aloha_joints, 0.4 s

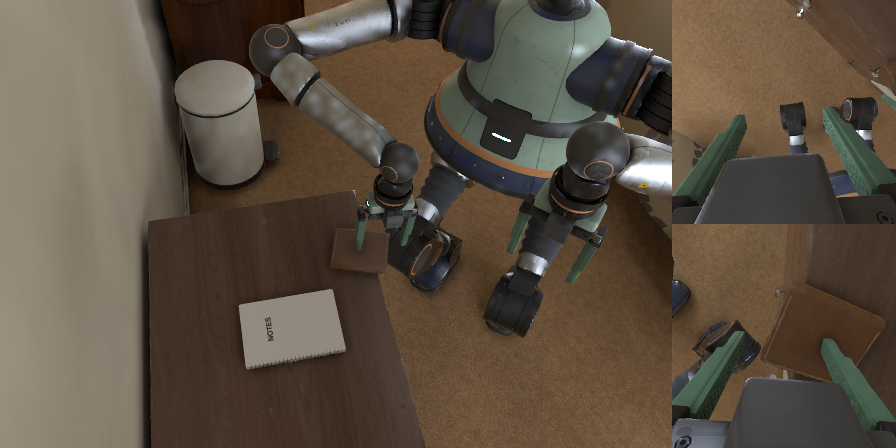R joints 92 33 -113 121 -103 74 -134, 340 -122 27, 4 -5 -100, 70 -71 7, 80. L joints 109 42 -84 108 109 -103 68, 388 165 267, 0 0 -100, 0 -100 0, 80. Torso joints 125. Camera 955 183 1001, -50 -33 -80, -56 83 0
[1.894, 0.738, -1.474, 1.881, 1.902, -1.790, 1.193, 1.00, 1.603, 0.579, -1.968, 2.112, -1.797, 1.285, -2.343, 1.00, 0.125]

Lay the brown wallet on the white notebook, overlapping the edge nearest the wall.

[1.894, 0.738, -1.474, 1.881, 1.902, -1.790, 1.192, 1.00, 1.613, 0.485, -2.000, 2.145, -1.887, 1.370, -2.193, 1.00, 0.125]
